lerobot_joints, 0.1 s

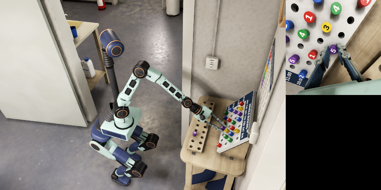R joints -36 25 -32 108 -28 -5 86, 711 75 841, 83 0 -56, -40 -71 -58, 24. Torso joints 101. Base. Camera 748 -1003 2115, -34 65 -68, 92 38 -10
{"j1.pos": -35.5, "j2.pos": 24.9, "j3.pos": -32.0, "j4.pos": 107.9, "j5.pos": -27.8, "j6.pos": -5.2, "j7.pos": 86.5, "grip.pos": 17, "t1.pos": 100.6, "forward.pos": 0.0, "left.pos": 0.0, "turn_left.pos": 0.0}

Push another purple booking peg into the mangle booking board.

{"j1.pos": -35.2, "j2.pos": 24.9, "j3.pos": -31.8, "j4.pos": 107.9, "j5.pos": -27.9, "j6.pos": -5.2, "j7.pos": 86.5, "grip.pos": 33, "t1.pos": 100.7, "forward.pos": -0.3, "left.pos": 0.0, "turn_left.pos": 0.0}
